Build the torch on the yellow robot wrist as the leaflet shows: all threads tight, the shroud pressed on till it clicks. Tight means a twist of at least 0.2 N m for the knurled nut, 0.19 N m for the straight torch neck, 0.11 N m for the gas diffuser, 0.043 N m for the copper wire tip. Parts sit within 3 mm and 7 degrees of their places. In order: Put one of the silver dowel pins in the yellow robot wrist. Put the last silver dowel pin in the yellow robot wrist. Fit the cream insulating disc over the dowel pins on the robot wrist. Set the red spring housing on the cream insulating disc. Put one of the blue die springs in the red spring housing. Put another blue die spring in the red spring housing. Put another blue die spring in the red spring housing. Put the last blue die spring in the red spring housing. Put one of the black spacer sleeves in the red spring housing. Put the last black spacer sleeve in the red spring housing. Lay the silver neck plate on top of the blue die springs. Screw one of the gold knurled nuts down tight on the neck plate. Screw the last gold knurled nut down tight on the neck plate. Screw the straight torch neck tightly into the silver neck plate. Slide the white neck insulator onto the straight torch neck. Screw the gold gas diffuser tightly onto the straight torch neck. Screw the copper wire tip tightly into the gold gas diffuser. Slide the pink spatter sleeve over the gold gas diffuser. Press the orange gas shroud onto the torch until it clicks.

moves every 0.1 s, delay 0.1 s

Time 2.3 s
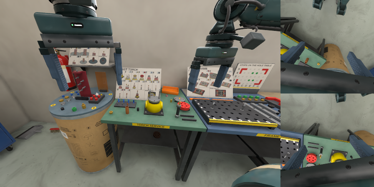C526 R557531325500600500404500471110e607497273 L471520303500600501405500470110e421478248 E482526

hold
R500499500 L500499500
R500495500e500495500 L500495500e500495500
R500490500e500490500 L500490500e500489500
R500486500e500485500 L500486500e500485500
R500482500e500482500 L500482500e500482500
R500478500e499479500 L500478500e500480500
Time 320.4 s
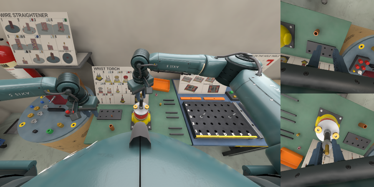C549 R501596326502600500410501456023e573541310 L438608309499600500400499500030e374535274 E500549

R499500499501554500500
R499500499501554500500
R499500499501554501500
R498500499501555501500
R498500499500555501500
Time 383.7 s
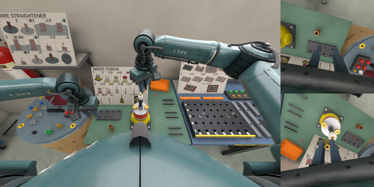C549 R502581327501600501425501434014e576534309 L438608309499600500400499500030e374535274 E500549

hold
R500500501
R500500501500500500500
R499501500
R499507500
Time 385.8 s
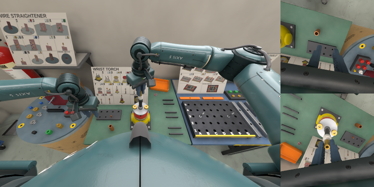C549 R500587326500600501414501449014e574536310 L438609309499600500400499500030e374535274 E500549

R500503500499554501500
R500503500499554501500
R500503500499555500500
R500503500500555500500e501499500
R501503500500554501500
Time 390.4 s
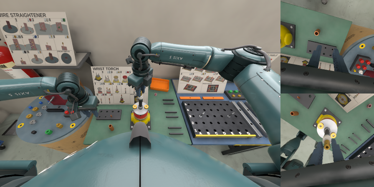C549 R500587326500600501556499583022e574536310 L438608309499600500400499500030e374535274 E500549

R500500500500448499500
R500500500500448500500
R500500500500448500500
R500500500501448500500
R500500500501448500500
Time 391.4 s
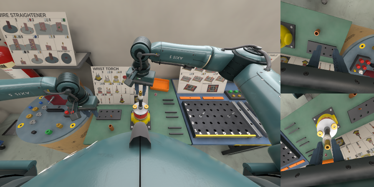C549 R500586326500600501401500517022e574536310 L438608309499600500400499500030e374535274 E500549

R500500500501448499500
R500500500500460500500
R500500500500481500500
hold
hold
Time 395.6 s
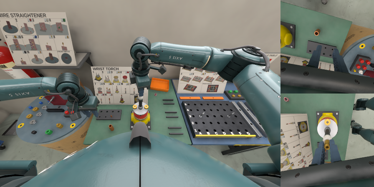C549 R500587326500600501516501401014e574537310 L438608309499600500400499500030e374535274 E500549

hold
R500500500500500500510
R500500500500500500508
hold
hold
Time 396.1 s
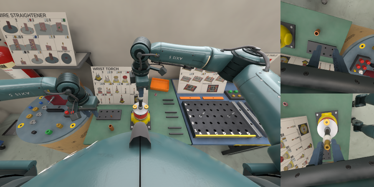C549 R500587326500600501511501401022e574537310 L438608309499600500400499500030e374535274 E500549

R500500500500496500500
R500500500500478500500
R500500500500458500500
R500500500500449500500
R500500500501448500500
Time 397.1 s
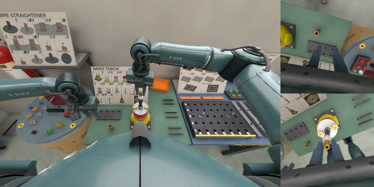C549 R500587326500600501599500488022e574537310 L438608309499600500400499500030e374535274 E500549

R500500500500448500500
R500500500501448500500
R500500500501448500500
R500499500500448500500
R500499500500448499500
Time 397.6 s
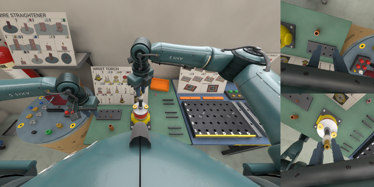C549 R500587326500600501564499577022e574537310 L438608309499600500400499500030e374535274 E500549

R500500500501448499500
R500500500500448500500
R500500500500448500500
R500500500500448500500
R500500500500447499500
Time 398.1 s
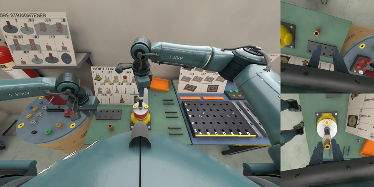C549 R500587326500600501471499596022e574536310 L438608309499600500400499500030e374535274 E500549

R500500500500448499500
R500500500501448500500
R500500500500448500500
R500500500500448499500
R500500500500448500500
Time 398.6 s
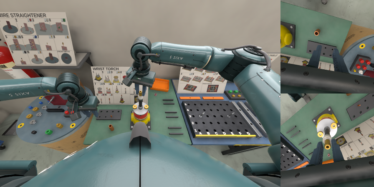C549 R500587326500600501404500526022e574536310 L438608309499600500400499500030e374535274 E500549

R500500500500448500500
R500500500501452500500
R500500500501470500500
hold
R500500500500499499500
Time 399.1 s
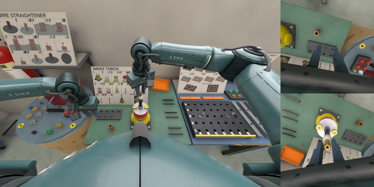C549 R500587326499600501417500445022e574536310 L438608309499600500400499500030e374535274 E500549

R500500500500500499478
hold
hold
hold
R500500501500504500500
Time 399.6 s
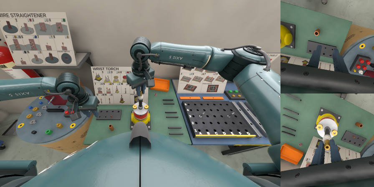C549 R500587326500600501417501444014e574536310 L438608309499600500400499500030e374535274 E500549

R500500501500522501500
R500500500500542501500e502498500
R500500500500551501500
R500500501499552500500
R500500501499552501500
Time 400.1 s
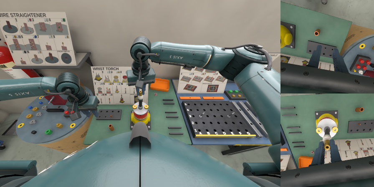C549 R500586326500600501400500494014e574535310 L438608309499600500400499500030e374535274 E500549

R501500501500552501500
R501500500500552500500
R501500500500552500500
R501500500500552501500
R501500500500552501500
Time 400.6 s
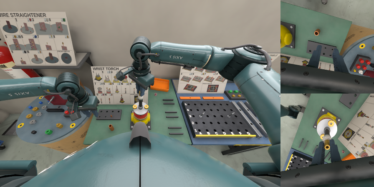C549 R500586326500600501440499580014e574536310 L438608309499600500400499500030e374535274 E500549

R501500500500552500500
R501500500500552500500
R501500500500552500500
R501500500499552500500
R501500500499552501500
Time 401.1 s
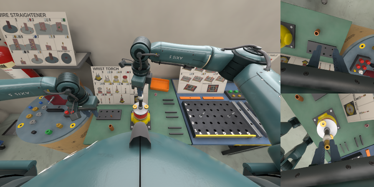C549 R500586326500600501535499594014e574536310 L438608309499600500400499500030e374535274 E500549

R501500500500552501500e501497500
R501500500500552500500
R501500500500553500500
R501500500499553500500
R500500500499552500500
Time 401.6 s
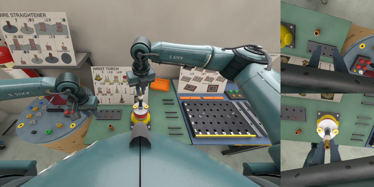C549 R500587326500600501598500521014e574536310 L438608309499600500400499499030e374535274 E500549

R500500500500552500500
R500500500500552501500
R500500500500552501500
R500500500500552501500
R500500500500552501500
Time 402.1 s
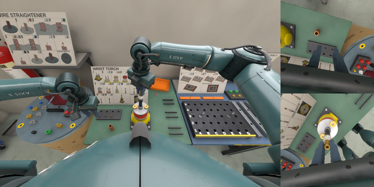C549 R500587326500600501571501429014e574536310 L438608309499600500400499500030e374535274 E500549

R500500500499548501500
R500500500499530500500
R500500500500510500500
hold
R500500500500500500500
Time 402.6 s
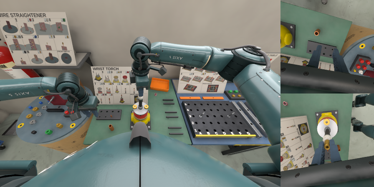C549 R500587326500600501512501401014e574536310 L438608309499600500400499500030e374535274 E500549

R500500500500500500510
R500500500500500500508
hold
hold
R500500500500496500500
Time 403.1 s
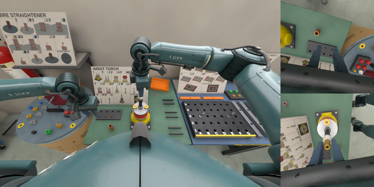C549 R500587326500600501512501401022e574536310 L438608309499600500400499500030e374535274 E500549

R500500500500478500500
R500500500500459500500
R500500500501450500500
R500500500501448500500
R500500500500448499500
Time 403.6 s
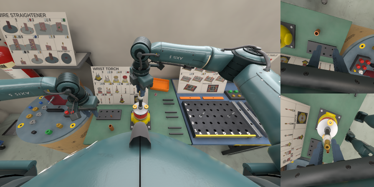C549 R500587326500600501560501420022e574536310 L438608309499600500400499500030e374535274 E500549

R500500500500448499500
R500500500501448500500
R500500500501448500500
R500500500500448499500
R500500500500448499500
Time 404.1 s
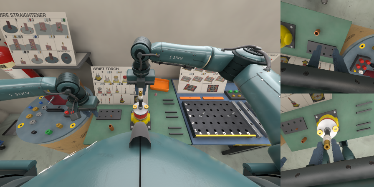C549 R500587326500600501600500507022e574536310 L438608309499600500400499500030e374535274 E500549

R500500500500448500500
R500500500500448500500
R500500500500448500500
R500500500500448500500
R500500500501448500500
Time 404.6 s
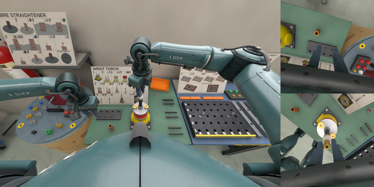C549 R500587326500600501548500588022e574536310 L438608309499600500400499500030e374535274 E500549

R500500500501448500500
R500500500500448499500
R500500500500448499500
R500500500500448500500
R500500500500448500500
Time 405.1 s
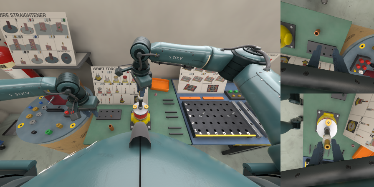C549 R500587326500600501452499588022e574536310 L438608309499600500400499500030e374535274 E500549

R500500500500448500500
R500500500501448499500
R500500500501448499500
R500500500500448500500
R500500500500448500500
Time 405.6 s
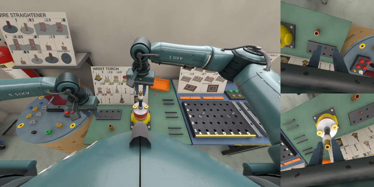C549 R500587326500600501400500507022e574536310 L438608309499600500400499500030e374535274 E500549

R500500500500451499500
R500500500500470499500
R500500500500490500500
hold
R500500500500500500478
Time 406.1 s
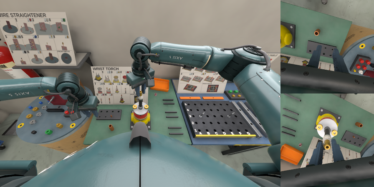C549 R500587326500600501417500444022e574536310 L438608309499600500400499500030e374535274 E500549

hold
hold
hold
R500500500500504500500
R500500500500522500500e502497500
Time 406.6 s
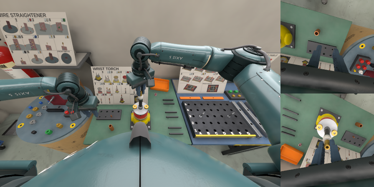C549 R500587326500600501417500444014e574536310 L438608309499600500400499500030e374535274 E500549

R500500500500542500500
R500500501500551501500
R500500501500552501500
R500500500500552501500
R500500500500552501500
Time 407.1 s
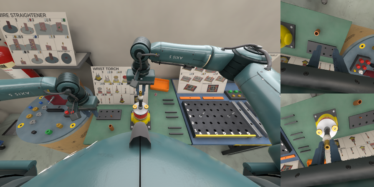C549 R500587326500600501401500513014e574536310 L438608309499600500400499500030e374535274 E500549

R501500500500552501500
R501500500500552501500
R501500500499552500500
R501500500499552500500
R501500500500552501500
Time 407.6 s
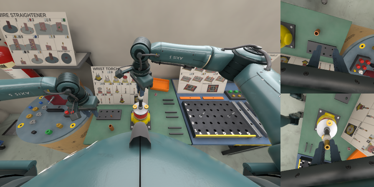C549 R500587326500600501457499590014e574536310 L438608309499600500400499500030e374535274 E500549

R501500500500552500500
R501500500500553500500
R501500500500552500500
R501500500500552500500
R501500500500552501500
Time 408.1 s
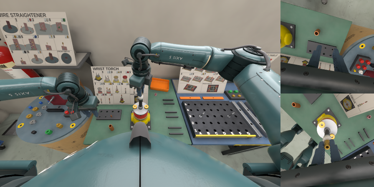C549 R500587326500600501553499585014e574536310 L438608309499600500400499500030e374535274 E500549

R501500500500552501500e501497500
R500499500499552500500
R500499501499553500500
R500499501500553500500
R501499501500552500500
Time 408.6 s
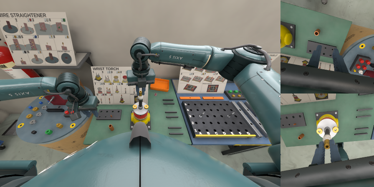C549 R500587326500600500600500501014e574536310 L438608309499600500400499500030e374535274 E500549

R500500500500552501500
R500500500500553501500
R500500500500552501500
R500500500500553501500
R500500500500549501500
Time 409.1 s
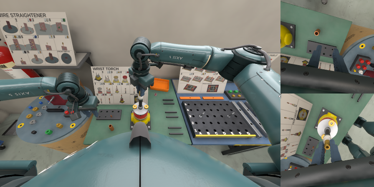C549 R500587326500600501555501417015e574536310 L438608309499600500400499500030e374535274 E500549

R500500500500530501500
hold
R500500500500502500500
hold
hold
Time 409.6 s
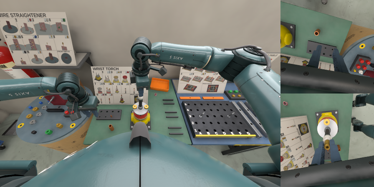C549 R500587326500600501512501401014e574536310 L438608309499600500400499500030e374535274 E500549

R500500500500500500510
R500500500500500500508
hold
hold
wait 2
R500493500 L503512508500492500497
